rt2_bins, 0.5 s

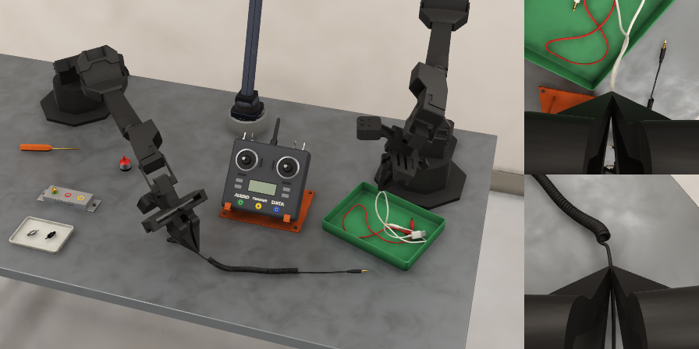R 494 80 41, 26 54 -80, 92 -39 4, 1. L 305 426 164, 12 -37 -92, 96 27 2, 0. Camera 1545 668 1233, -71 -29 -64, -36 93 -2

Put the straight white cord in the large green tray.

0 128 128 128 128 128 128 255 101 94 72 145 134 107 255
